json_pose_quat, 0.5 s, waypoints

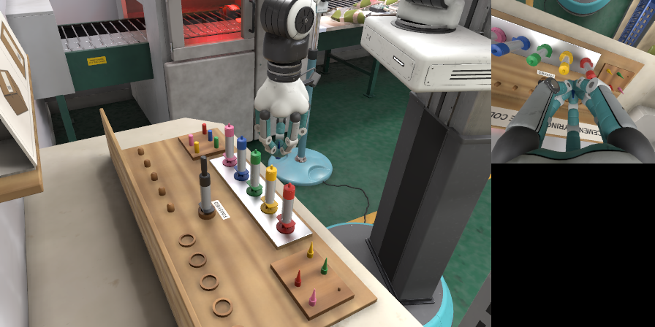R 438 264 201, 0 0 -100, 22 98 0, 2, tips 0 -10 146, 9 -3 145, 5 7 146, -5 7 146, -8 -2 145. Base. Camera 554 879 588, -7 -82 -56, -100 8 1
{"arm": {"position": [0.438, 0.264, 0.201], "rotation": [0.001, -0.111, -0.994, -0.002], "gripper": 0.002, "thumb": [0.000, -0.010, 0.146], "index": [0.009, -0.003, 0.145], "middle": [0.005, 0.007, 0.146], "ring": [-0.005, 0.007, 0.146], "little": [-0.008, -0.002, 0.145]}, "base": [0.000, 0.000, 0.000]}

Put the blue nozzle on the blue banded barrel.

{"arm": {"position": [0.497, 0.127, 0.209], "rotation": [0.000, -0.111, -0.994, 0.001], "gripper": 0.000, "thumb": [0.000, 0.002, 0.138], "index": [-0.006, 0.001, 0.136], "middle": [-0.005, -0.008, 0.135], "ring": [0.003, -0.007, 0.136], "little": [0.006, 0.001, 0.136]}}
